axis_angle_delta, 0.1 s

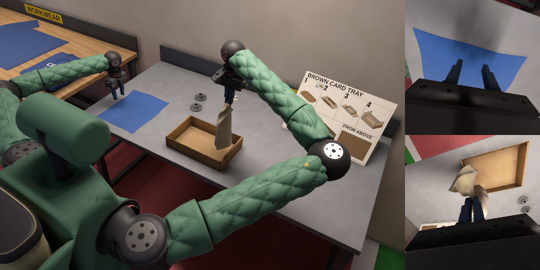R 738 -95 313, 0 -1 -100, -1 100 -1, 6. L 761 578 66, 0 0 -100, 100 5 0, 45. Base. Camera -215 -585 1054, 64 41 -65, 55 -83 2

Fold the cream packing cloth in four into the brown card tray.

right position: 0.0 0.0 0.0; gripper: 0.6
left position: 0.0 0.0 0.0; rotation: 0.99 -0.12 0.09 0.1
base: 0.0 0.0 0.0
